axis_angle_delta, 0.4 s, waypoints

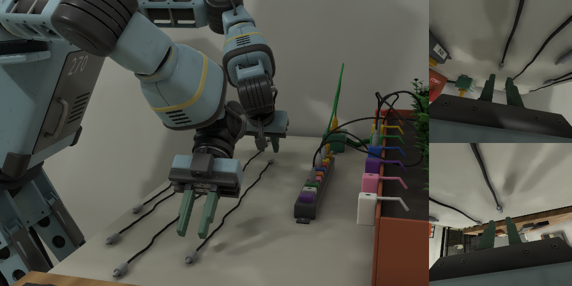R 434 -433 47, -10 -73 -67, 99 -14 0, 24. L 513 151 47, 12 67 -73, -98 17 0, 24. Base. Camera 606 -1312 386, -15 96 -22, 99 15 0

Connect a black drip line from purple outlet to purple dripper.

right position: 0.2 -0.8 -3.4; rotation: 0.64 0.16 -0.75 0.6
left position: 0.4 0.3 -3.4; rotation: 0.00 -0.01 1.00 2.7
base: 0.0 0.0 0.0
